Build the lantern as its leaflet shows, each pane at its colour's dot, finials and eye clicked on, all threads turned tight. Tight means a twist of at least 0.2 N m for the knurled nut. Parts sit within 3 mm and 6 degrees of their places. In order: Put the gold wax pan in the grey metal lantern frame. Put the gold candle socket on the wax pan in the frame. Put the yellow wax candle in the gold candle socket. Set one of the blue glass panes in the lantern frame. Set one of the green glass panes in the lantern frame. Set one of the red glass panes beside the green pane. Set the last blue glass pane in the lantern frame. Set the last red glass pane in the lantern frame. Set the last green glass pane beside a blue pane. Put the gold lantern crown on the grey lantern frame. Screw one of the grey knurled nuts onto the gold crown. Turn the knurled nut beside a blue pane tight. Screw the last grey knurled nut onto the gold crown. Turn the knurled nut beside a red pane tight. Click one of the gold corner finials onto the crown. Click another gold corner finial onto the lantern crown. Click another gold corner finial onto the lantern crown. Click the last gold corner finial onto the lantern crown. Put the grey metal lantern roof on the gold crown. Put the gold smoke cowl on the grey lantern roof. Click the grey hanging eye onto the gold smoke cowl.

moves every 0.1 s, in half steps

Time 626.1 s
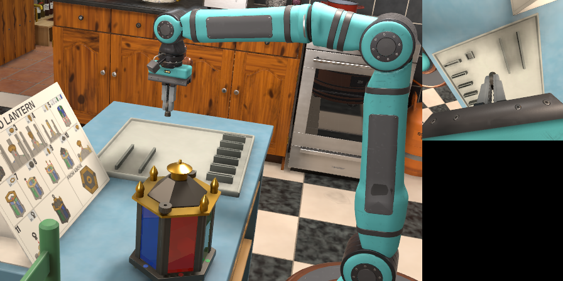C524 R479639613500600501404500527006

R518458360
R520458360
R520458360
R520458360
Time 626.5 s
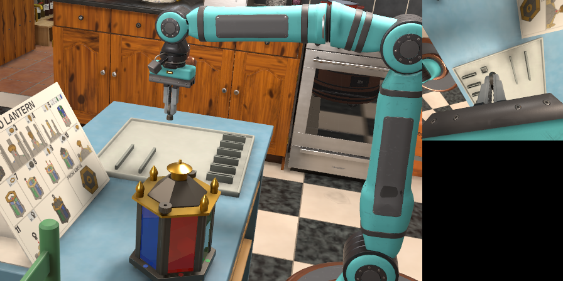C524 R482632590500600501404500527006

R520458360498498501500
R520458360
R518458360
R519458360
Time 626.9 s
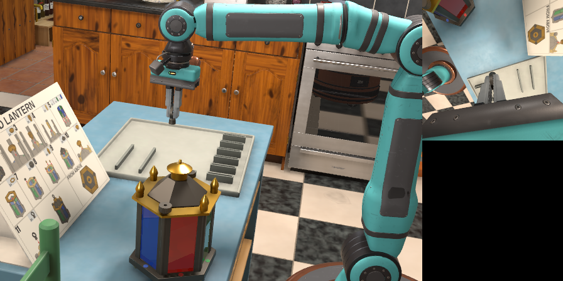C524 R485626567500600501403500526006

R519458360
R519458360
R519460360
R519460360
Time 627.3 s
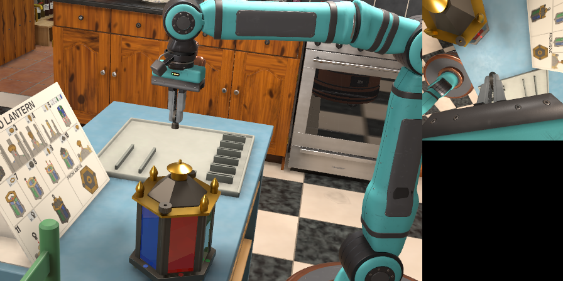C524 R488619544500600501403499526006

R519460360
R519458360
R519460360
R518464359
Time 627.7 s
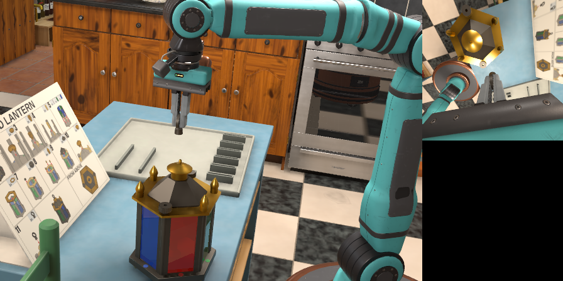C524 R491613520500600501403499526006

R517474363
R513496387
R511516418
R507528455
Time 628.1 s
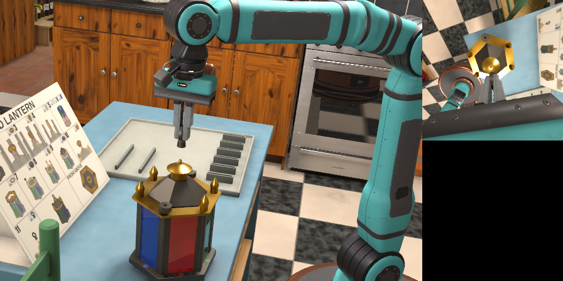C524 R493612502500600500403500526006

R503528479
R500520494
hold
R501504502
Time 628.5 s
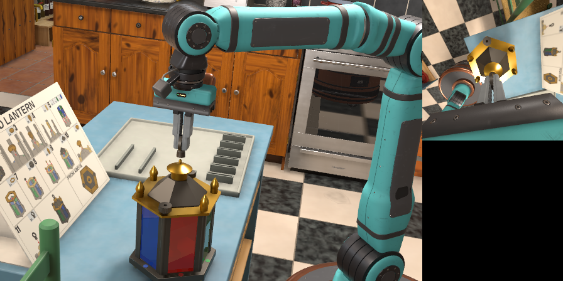C524 R493616501500600500403500526006

hold
hold
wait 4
R501498504
hold
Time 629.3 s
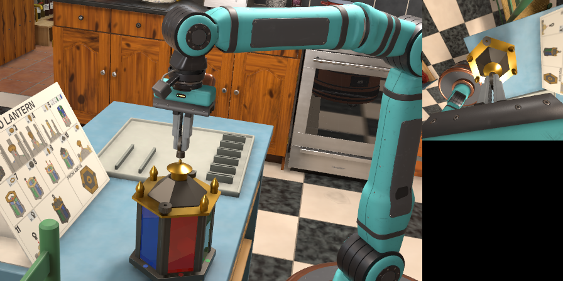C524 R493616501500600500403500526006

hold
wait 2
R502500501
R502502501
R502506501
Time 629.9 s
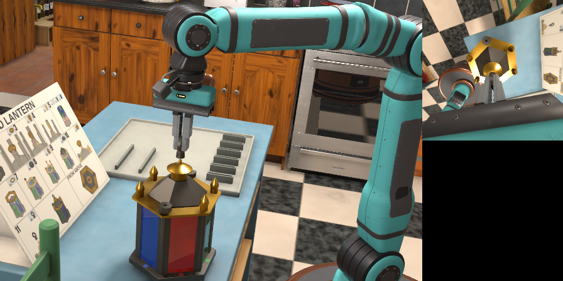C524 R493617501500600500403500526006

R502510501
R502512501
R502512501
R502512501
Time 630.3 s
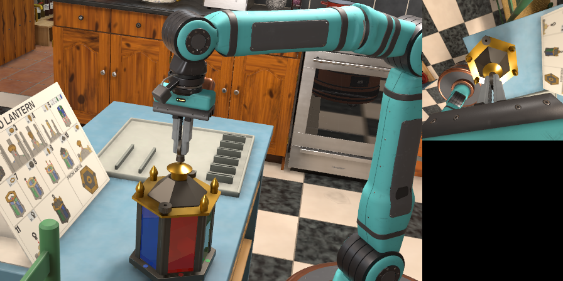C524 R493619501500600500403500526006

R502512501
R502512501
R502512501
R502514499
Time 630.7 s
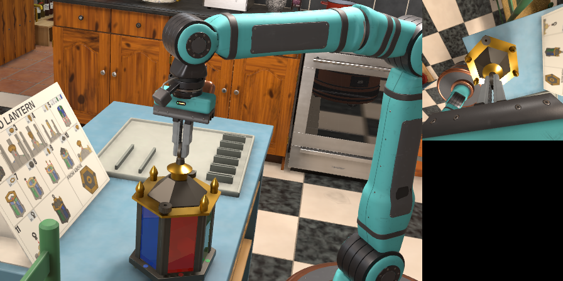C524 R493620501499600500403499526006

hold
hold
hold
R502506501
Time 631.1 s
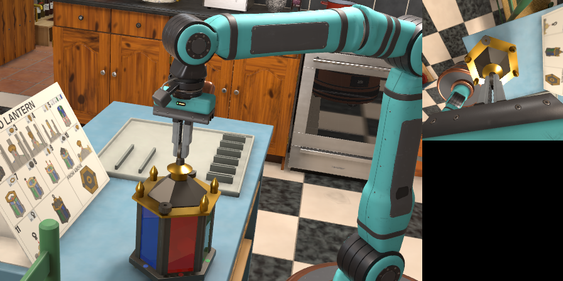C524 R493620501500600500403500526006

R502500501500498500511
R502498501
hold
hold
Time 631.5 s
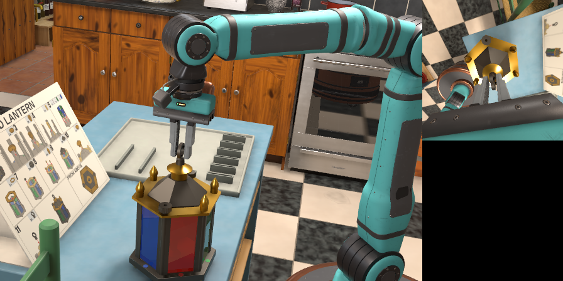C524 R493621501500600500403500525017

hold
hold
R500478500
R500458500
R502430501
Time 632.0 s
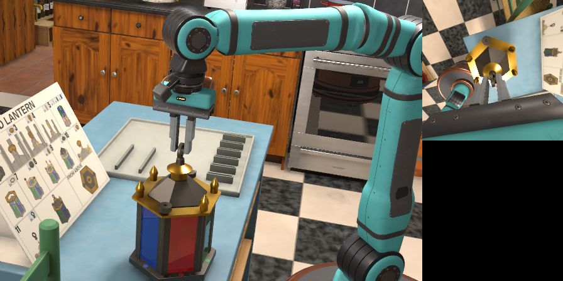C524 R493617501500600500403500525017

R507412504500500500540
R528398513500500500540
R553398523500500500537
R584412536
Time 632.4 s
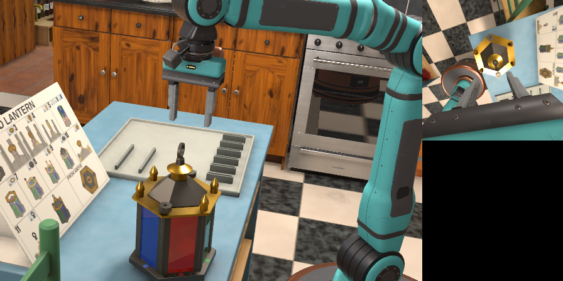C524 R498601503500600500403500525060

R602432542
R597458541
R579478534
R553496523
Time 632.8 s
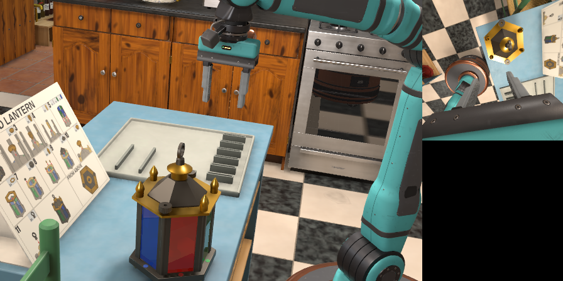C524 R513594509499600500403499525060

R533506514
R518508508
R509506504
hold
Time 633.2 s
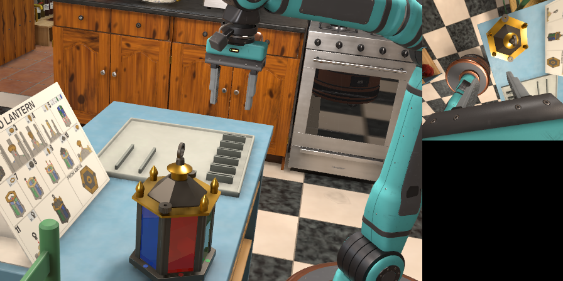C524 R516595511500600500403500525060

hold
hold
hold
hold
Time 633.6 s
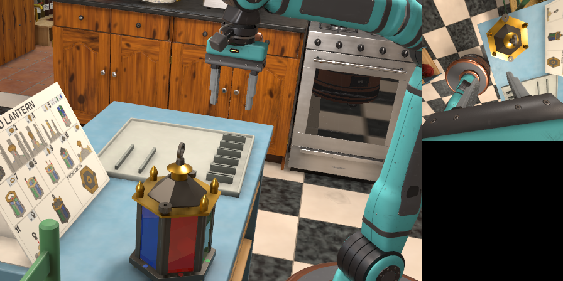C524 R516595511500600500403500525060

hold
hold
hold
hold
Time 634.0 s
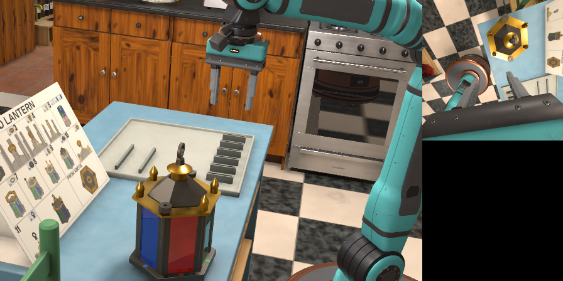C524 R516595511500600500403500525060

done
